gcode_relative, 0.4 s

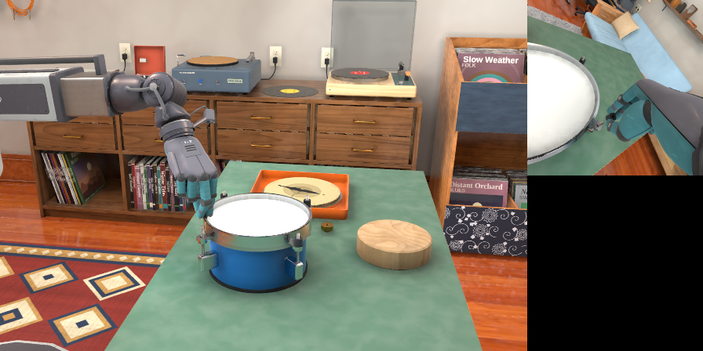R 578 -383 168, -1 0 -100, 32 -95 -1, 7, tips 15 37 122, 24 60 122, 6 58 123, -8 29 64, -17 31 57. Base. Camera 449 -1343 592, 24 91 -35, 97 -25 0

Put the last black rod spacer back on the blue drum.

G91 G1 X-1.7 Y1.0 Z-9.1 A0.0 B0.0 C0.0 S0.0
